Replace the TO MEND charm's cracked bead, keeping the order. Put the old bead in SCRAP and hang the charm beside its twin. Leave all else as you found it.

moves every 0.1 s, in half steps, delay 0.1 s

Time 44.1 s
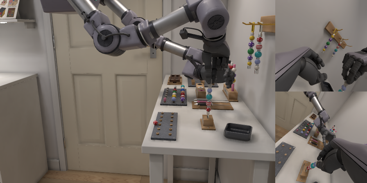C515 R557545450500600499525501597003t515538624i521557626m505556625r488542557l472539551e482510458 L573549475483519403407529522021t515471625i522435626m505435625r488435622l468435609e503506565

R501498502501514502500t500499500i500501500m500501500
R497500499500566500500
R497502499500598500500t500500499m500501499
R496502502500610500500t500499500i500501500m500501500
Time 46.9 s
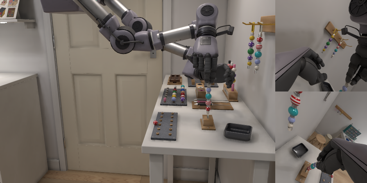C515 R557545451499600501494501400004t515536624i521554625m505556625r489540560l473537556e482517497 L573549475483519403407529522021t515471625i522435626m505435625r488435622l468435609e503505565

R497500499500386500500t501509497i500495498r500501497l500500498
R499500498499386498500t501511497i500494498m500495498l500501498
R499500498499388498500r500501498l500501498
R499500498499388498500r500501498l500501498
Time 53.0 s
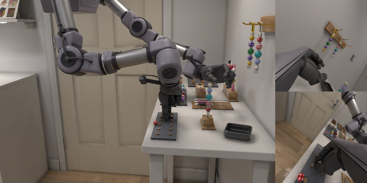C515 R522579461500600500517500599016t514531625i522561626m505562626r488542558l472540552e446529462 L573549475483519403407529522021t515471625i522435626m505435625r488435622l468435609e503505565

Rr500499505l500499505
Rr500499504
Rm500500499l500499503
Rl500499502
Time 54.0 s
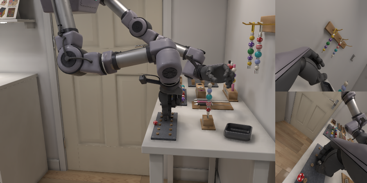C515 R522577461500600500517500599020t515529625i522564626m505565625r489540566l473538559e446529461 L573550475483519403407529522021t515471625i522435626m505435625r488435622l468435609e503505565

R499446498
R500464500
R500488500
hold
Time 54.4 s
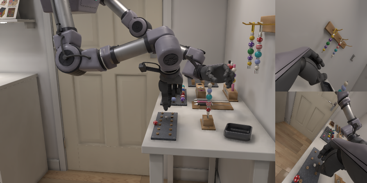C515 R522569461500600500517500599020t515529625i522564626m505565625r489540566l473538559e445528459 L573549475483519403407529522021t515471625i522435626m505435625r488435622l468435609e503505565

hold
hold
Rt500496501i501506501m500496498
Rt500484502i502519503m500485486
Rt500470501i503532501m500478467
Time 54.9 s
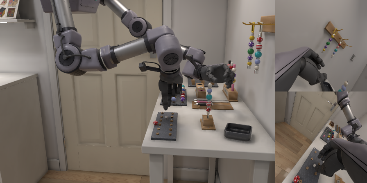C515 R522569461500600500517500599023t515527625i522568626m505562623r489540566l473538559e445528459 L573550475483519403407529522021t515471625i522435626m505435625r488435622l468435609e503505565

Rt500465498i503532498m500483460
Rt500474496i502521496m500496470
Rm500500485
hold
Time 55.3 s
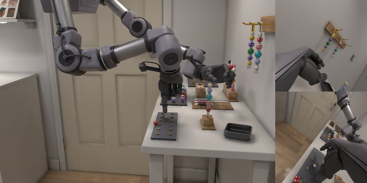C515 R522569461500600500517500599068t515490624i526603625m505543580r489540566l473538559e445528459 L573549475483519403407529522021t515471625i522435626m505435625r488435622l468435609e503505565

Rm500500495
R502498499t501501501i500498501
R510492493501506502500t500505501i499495501
R518484486502514504500t500508502i499492501
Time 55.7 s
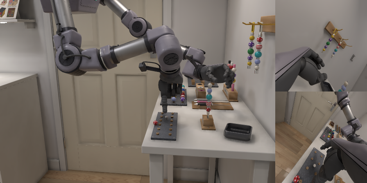C515 R523569461500600500517500599070t515488623i526603625m505543574r489540566l473538559e446528458 L573550475483519403407529522021t515471625i522435626m505435625r488435622l468435609e503505565

R520482483505522504500t500511501i499491500
R519484484507530505500t500512500i499490499
R519486484509534504500i499490495
R518486486509536504500i499490490
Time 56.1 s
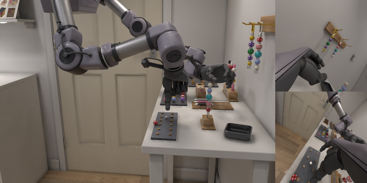C515 R527565457497600504535497594050t515502626i524590625m505543574r489540566l473538559e446526454 L573550475483519403407529522021t515471625i522435626m505435625r488435622l468435609e503505565

R518484486507536505500t500502496i499490487
R518484486508536507500t500505492i499491489
R517486485508534507500t500508488i499491494
R517486485507536505500t500509487i499491498
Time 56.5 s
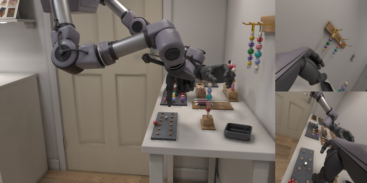C515 R530562455494599512559494581036t515508619i524576611m505543574r489540566l473538559e445524450 L573550475483519403407529522021t515471625i522435626m505435625r488435622l468435609e503505565

R517486485507536505500t500510491i499490499
R517486485509534504500t500510496i499495500
R517484485509536504500t500510499i499495500
R517486485507536505500t500510500i499496500
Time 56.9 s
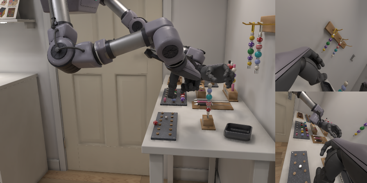C515 R534558452494598519578492562019t515521609i523567610m505543574r489540566l473538559e442523447 L573549475483519403407529522021t515471625i522435626m505435625r488435622l468435609e503505565

R517486485508534507500t500501500i500499500
R518486486508534507500i500498499m500500498r500501498l500500498
R517484485507534505500t500497500i500499500m500500501r500501500l500500501
R515486486507536505500t500503500i500498500m500500501r500500501l500500501
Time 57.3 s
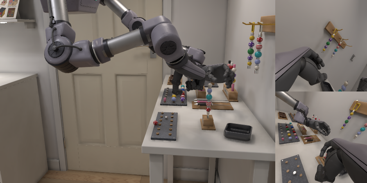C515 R538555449495596527592494539014t515524609i522563609m505543573r489540565l473538558e441522445 L573549475483519403407529522021t515471625i522435626m505435625r488435622l468435609e503505565

R515486486507536505500t500505500
R516486487509536504500t500505500
R518488486507534505500t500500499
R519490488508534507500t501501499i500498499m500500498r500500498l500500498
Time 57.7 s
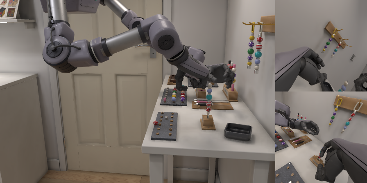C515 R541552446499594534599496513009t515529609i522562609m505543574r489540567l473538560e441522446 L573549475483519403407529522021t515471625i522435626m505435625r488435622l468435609e503505565

R522490491508536507500t501500500i500500501m500501500r500500499l500500499
R523494493507536505500i500499500m500500501
R524498494507534505500t500502499i500499499m500500499r500500499
R524500494507534505500t499502500i500501500m500499500r500500501l500500501
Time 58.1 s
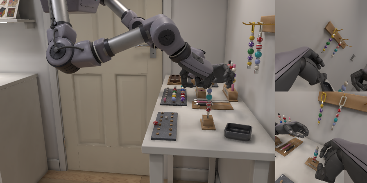C515 R546550444504592539599501487009t516529608i522561610m505544574r489540565l473538559e444524449 L573550475483519403407529522021t515471625i522435626m505435625r488435622l468435609e503505565

R525500496507534505500
R526502498507534505500m500500501
R529502503505526506500
R532502510504514503500
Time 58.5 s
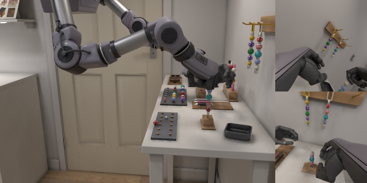C515 R552550443511590542593506463007t515530608i522562610m505543574r489540566l473538559e449526456 L573550475483519403407529522021t515471625i522435626m505435625r488435622l468435609e503505565

R525502523500506500500
R515504533
R507504532
R506502524500500500500
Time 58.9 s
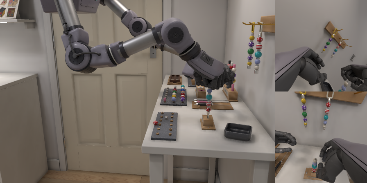C515 R557551448512590542591507459007t515531608i522562610m505543574r489540566l473538560e454528463 L573550475483519403407529522021t515471625i522435626m505435625r488435622l468435609e503505565

hold
R500500504
hold
Rt500504500i499496500
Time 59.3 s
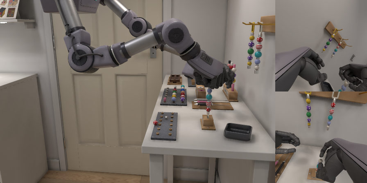C515 R557551451512590542591507459007t515531608i522562610m505543574r489540566l473538560e454528465 L573549475483519403407529522021t515471625i522435626m505435625r488435622l468435609e503505565

Rt500505500i499495500
Ri499495500
Rt500503500i499495500
Rt501499499i500499499
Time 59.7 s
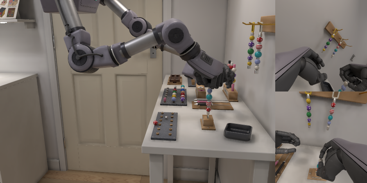C515 R557551451512590543591507459001t515534609i522557610m505543574r489540566l473538560e454528465 L573549475483519403407529522021t515471625i522435626m505435625r488435622l468435609e503505565

Rt501500499i500498498m500500497r500500498l500500498
Rt501503499i500497498r500500497
Rm500500497r500500497l500500497
Rm500500497r500500497
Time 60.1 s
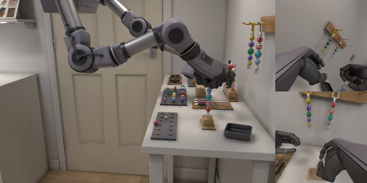C515 R557551451512590543591507459001t516534608i522557610m505543571r489540564l473538557e454528465 L573549475483519403407529522021t515471625i522435626m505435625r488435622l468435609e503505565

Rm500500497l500501498
Rr500501498
R500494500
R500480500
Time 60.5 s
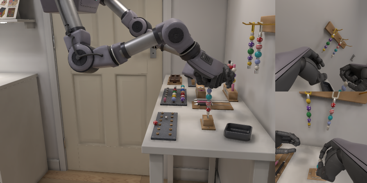C515 R557551451512590543591507459001t516534609i522557610m505543569r489541561l473539555e454528465 L573550475483519403407529522021t515471625i522435626m505435625r488435622l468435609e503505565

R499460503
R494446505
R477454521
R450476543
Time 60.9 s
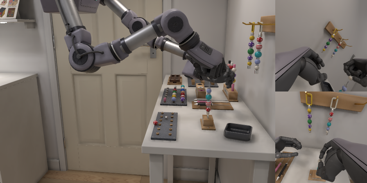C515 R555541453512590542591507459001t516534609i522557610m505543569r488541561l473539555e454528464 L573549475483519403407529522021t515471625i522435626m505435625r488435622l468435609e503505565

R434516556501496502500
R438554554501492502500
R447578545500488500500
R451584541500484500500
